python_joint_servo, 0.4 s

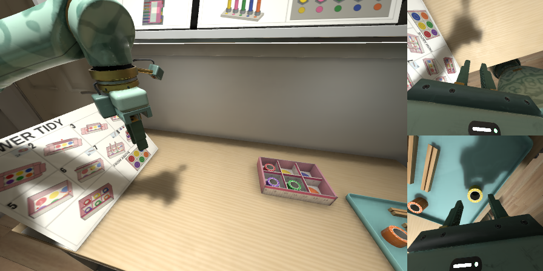R joints 106 108 -87 111 -126 114 14, 340 -563 873, 1 0 -100, -74 -67 -1, 58. L joints 136 50 -87 114 -110 132 -14, 440 213 1056, 1 -1 -100, -56 -83 0, 24. Torso joints 186. Base. Camera 225 18 1237, 82 17 -55, 21 -98 0
right.servo_j([1.855, 1.884, -1.513, 1.933, -2.205, 1.984, 0.236])
right.gripper.move(0.058)
left.servo_j([2.367, 0.866, -1.513, 1.982, -1.922, 2.306, -0.249])
left.gripper.move(0.024)
torso.move(0.186)
base.move(0.000, 0.000, 0.000)

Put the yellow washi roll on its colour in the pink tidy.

right.servo_j([1.855, 1.888, -1.564, 1.940, -2.188, 1.915, 0.274])
